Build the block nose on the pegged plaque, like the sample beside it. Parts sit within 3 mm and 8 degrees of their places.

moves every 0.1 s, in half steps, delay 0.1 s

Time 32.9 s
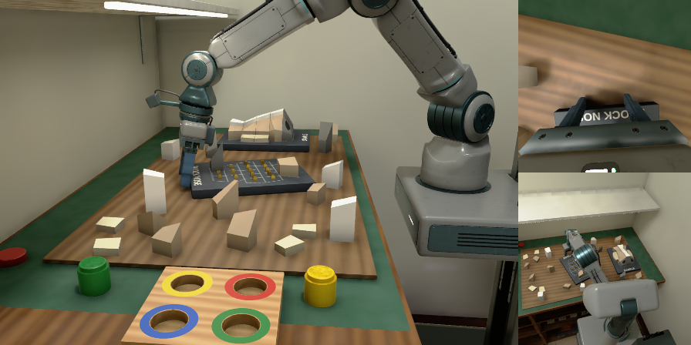C517 R464578486480598496482500598070e556483480

R508502502
R496492500
R491468499
R493446500
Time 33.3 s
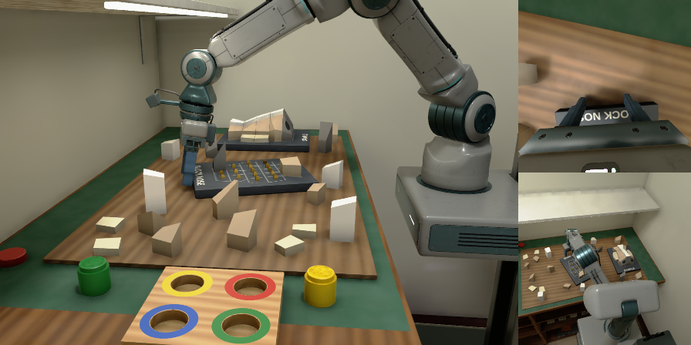C517 R464576486482598497482500598070e555483480

R497456501
R499484497
hold
hold
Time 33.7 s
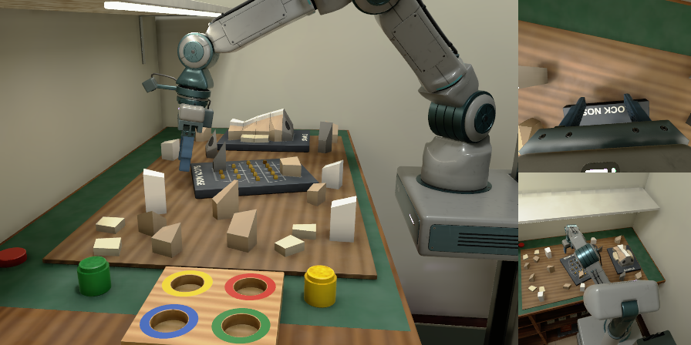C517 R464570485482598497482500598070e556482481

R500500500500500500468
hold
hold
R501500503
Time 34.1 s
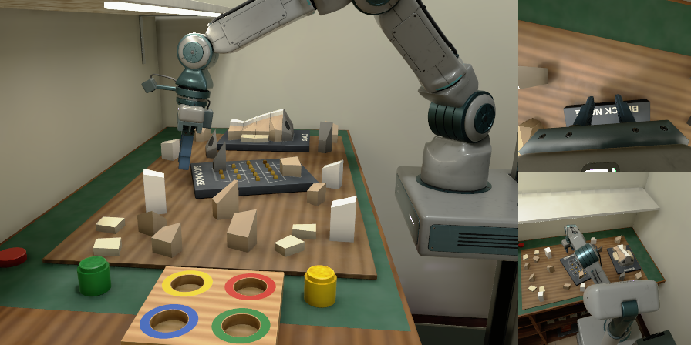C517 R464570485482598497482500598038e556482481

R502500501502498501500
R508498486504482500500
R514494467511462502500e515492486
R519492451515442502500e521490480
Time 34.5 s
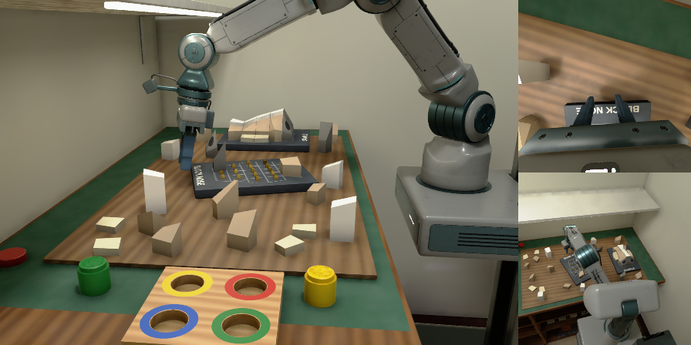C517 R465570482482598498469496595038e558481480

R523492440518430501500
R526492432522420499500
R526490423524412498500
R523490416524410498500
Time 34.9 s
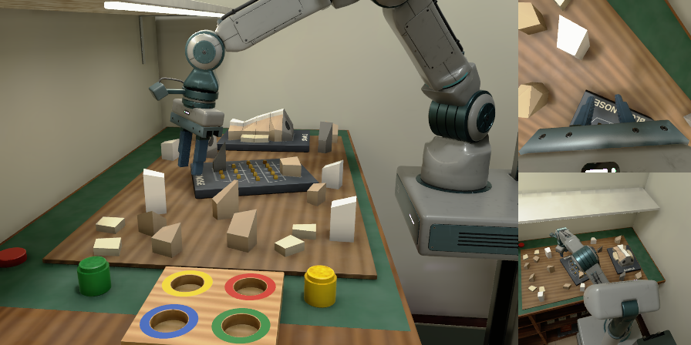C517 R470568468482598503423484561038e562479476

R518488413524408498500
R511490412524408495500
R504492410525408493500e493524468
R489492411525408493500
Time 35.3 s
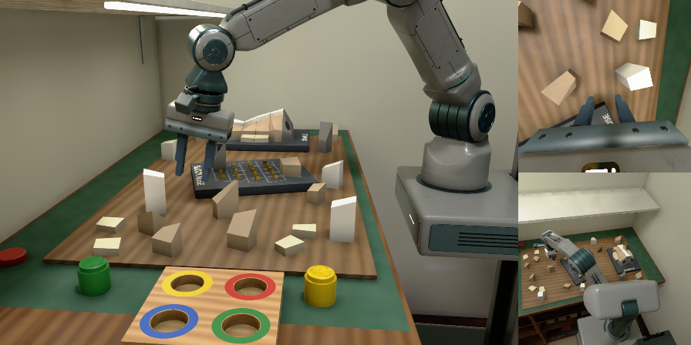C517 R473566450481598509402482497038e563481471

R478494409525410493500
R467494417523416492500
R460498421523422492500
R460500433518432492500
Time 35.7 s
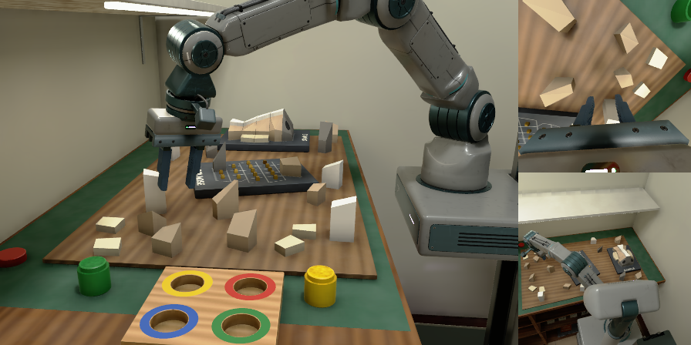C517 R467565431480597514423493437038e555493464

R465504448515448495500
R479502472508470498500
hold
hold
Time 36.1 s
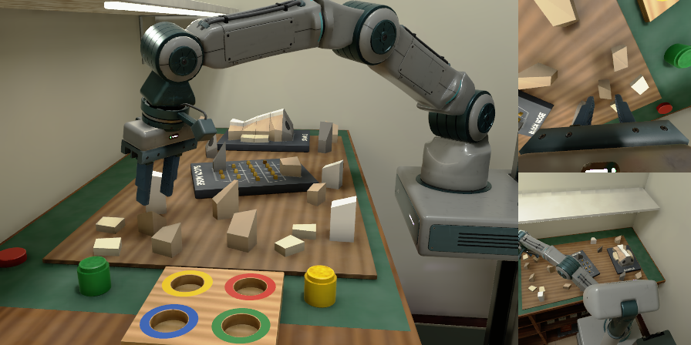C517 R462565424479596516441500419038e549504461

hold
R497520501
R495538504
R492548507
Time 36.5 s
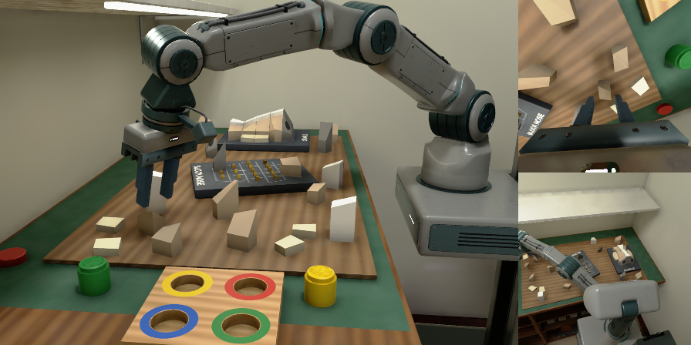C517 R462569424479596516441500420038e549505461

R492544507498498499500
R493534505
R494524506499500502500
R498512503
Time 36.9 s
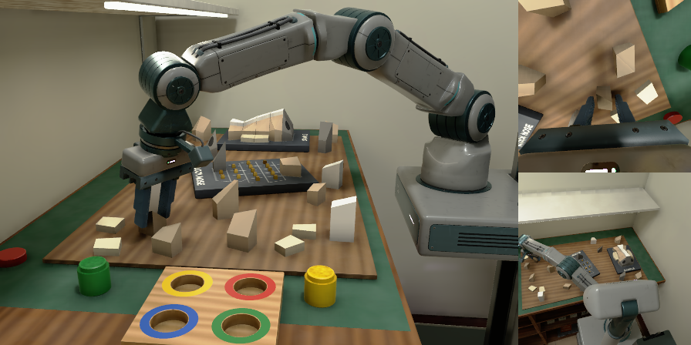C517 R460577426479597515441500419038e547507461

hold
hold
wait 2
R500500500500500500462
hold
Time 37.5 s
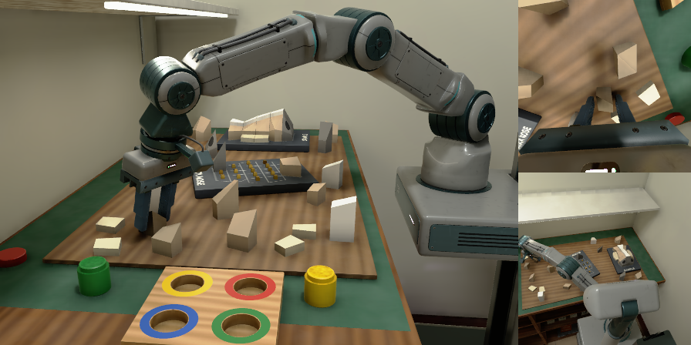C517 R460577426478597515441499419028e548507461

hold
hold
R500498500
R500490500
R502478504498504499500
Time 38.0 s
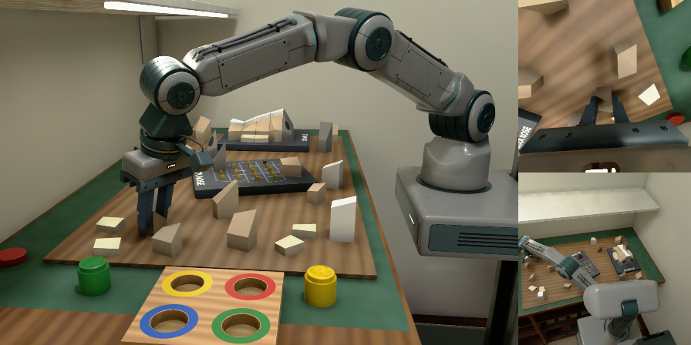C517 R460577426479597515441500419026e548507461

R514472520496520500500
R526472538492538498500
R541474556489558496500e530440520
R551476568487572495500e535434523
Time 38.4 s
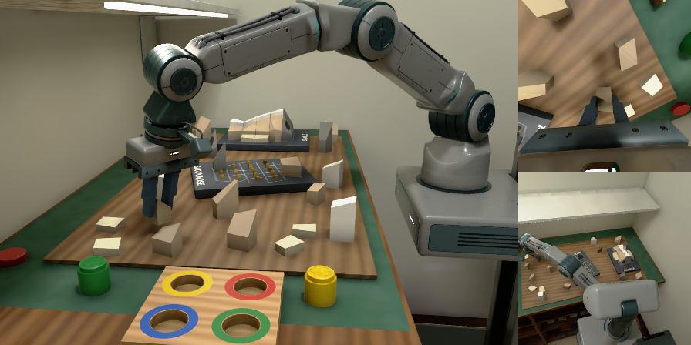C517 R464572431482597515427497432026e551498464

R559478578487582495500e539432529
R567478585488586493500e541434533
R571482589492590491500
R574482591496592491500
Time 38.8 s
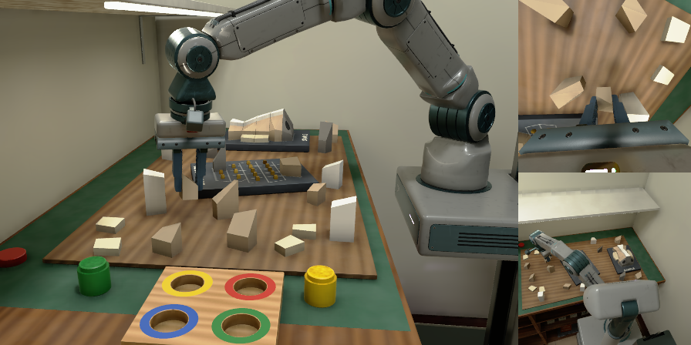C517 R477567448494599512401496486026e560483471

R576484592499592490500
R577484591502592489500
R575486590504590489500
R573488586509590489500e536468518
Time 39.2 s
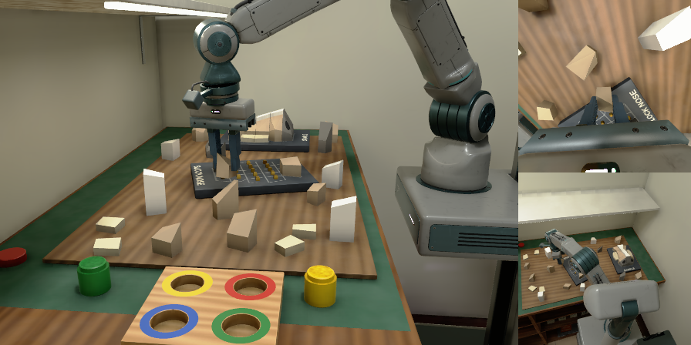C517 R492564467509599510414502551026e569473478

R568490578510584490500e531476513
R562492568510578490500e525480512
R552494558510566490500
R540494546509550492500
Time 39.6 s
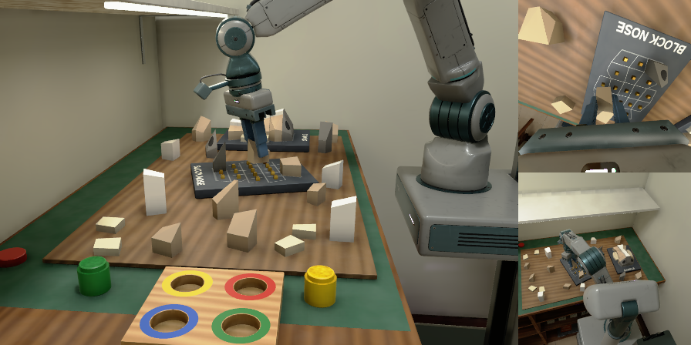C517 R506562483521598507458502591026e575469481

R522496526507528495500
hold
R500500500
hold
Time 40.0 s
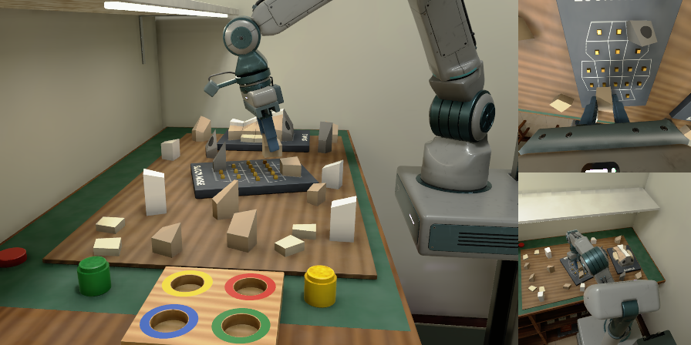C517 R510562487525597507475500597026e575468482

R500502500500500500500
R500512500498502499500
R499526502
R501536503
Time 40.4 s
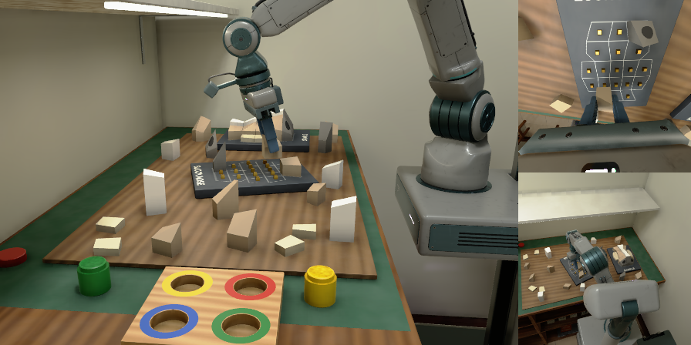C517 R510564487525597506476500597026e574469481

R503538502499500502500
R504530500
R502522501
R500516500
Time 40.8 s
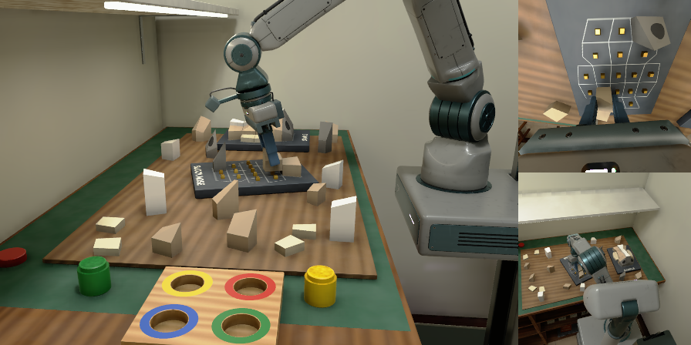C517 R511571488525597505476501597026e572470480

R500512500
hold
hold
R500502500500500500513
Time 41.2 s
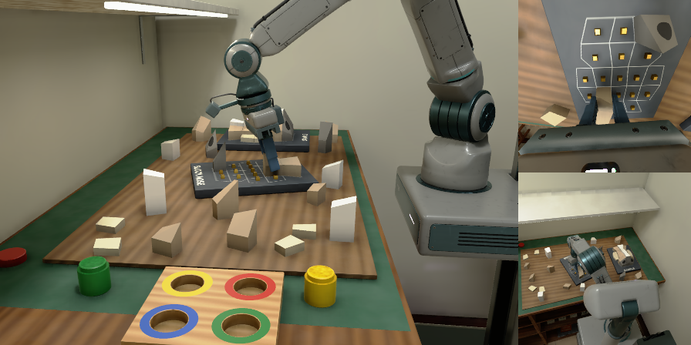C517 R511572488525597505476501597026e572471480

hold
hold
hold
hold
hold
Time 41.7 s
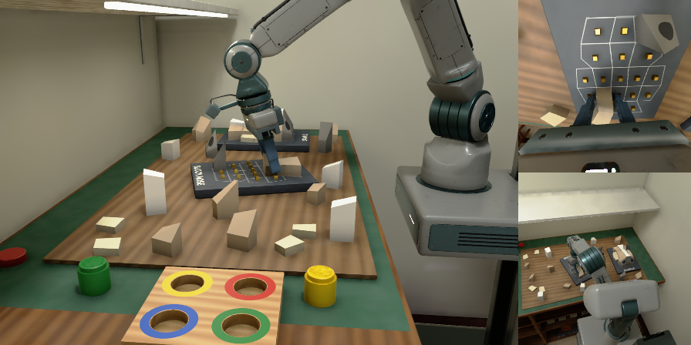C517 R511573487525597505476501597039e571471480

R500468500
R501440505500502500500
R512434523501508503500
R524448546503514506500
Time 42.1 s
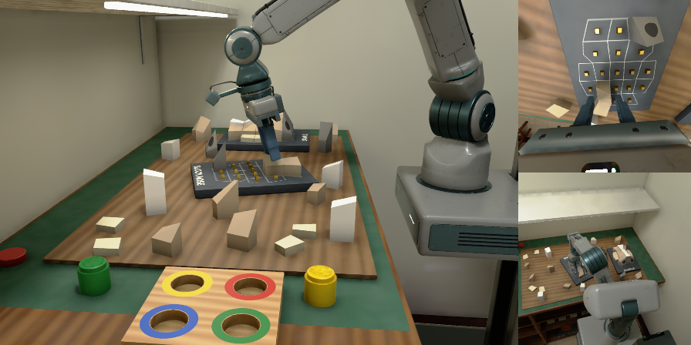C517 R512563489524597505478500598039e576467483

R537462568504522509500e554466538
R546472584504526509500e559466546
R554482595503530511500e562466557
R557488605504534514500
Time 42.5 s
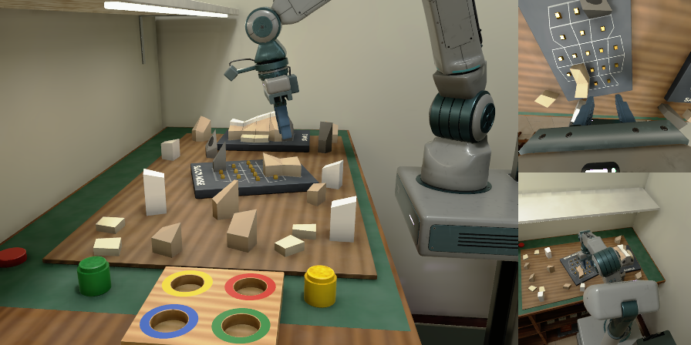C517 R521557506518598503497497600039e588460493

R562494609504536514500
R561498611504536514500
R562500609502534513500
R559502606500534512500
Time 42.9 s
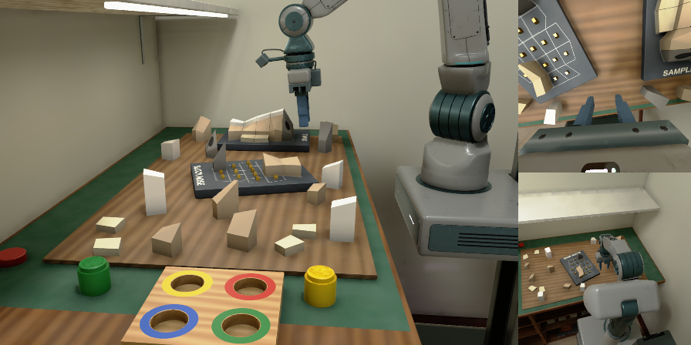C517 R534557529508600501523497597039e603455509

R556504599501532510500
R550506589501530510500
R542506575499526509500
R532506560499520506500
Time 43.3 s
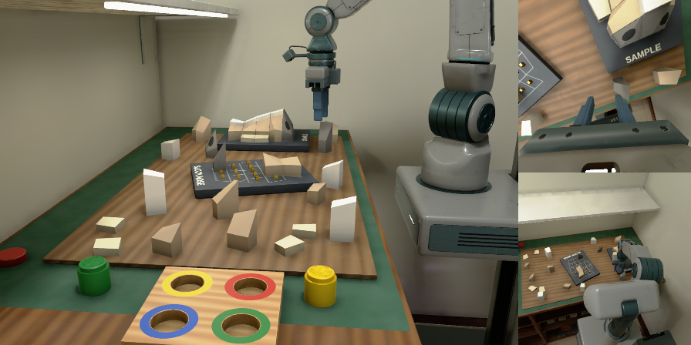C517 R545558548501600500544500590039e613454519

R518504533501510503500
hold
R500500500
hold
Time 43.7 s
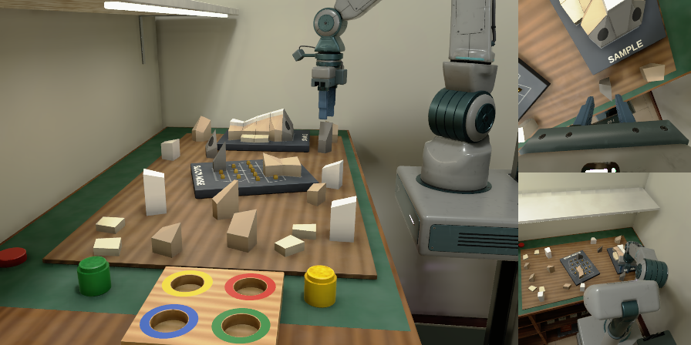C517 R547558552499600500548500588039e615454520

R500506500
R500534500
R497566501498500499500
R497582501e386512434
